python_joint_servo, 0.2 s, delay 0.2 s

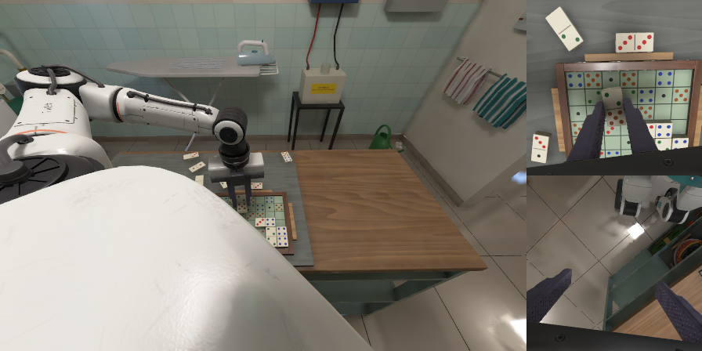R joints 118 52 -90 126 -63 97 -104, 322 -188 271, 0 0 -100, 0 100 0, 128. L joints 83 89 -98 132 80 -79 -79, 302 362 63, 0 1 -100, 84 -55 0, 28. Torso joints 362. Base. Head 49 46. Camera 123 60 532, 46 52 -72, 75 -66 0
right.servo_j([2.051, 0.903, -1.567, 2.204, -1.104, 1.697, -1.809])
right.gripper.move(0.128)
left.servo_j([1.448, 1.550, -1.703, 2.300, 1.391, -1.386, -1.384])
left.gripper.move(0.028)
torso.move(0.362)
base.move(0.000, 0.000, 0.000)
head.move(0.850, 0.804)

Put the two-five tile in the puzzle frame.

left.servo_j([1.434, 1.571, -1.702, 2.331, 1.383, -1.378, -1.501])
left.gripper.move(0.024)
head.move(0.847, 0.803)
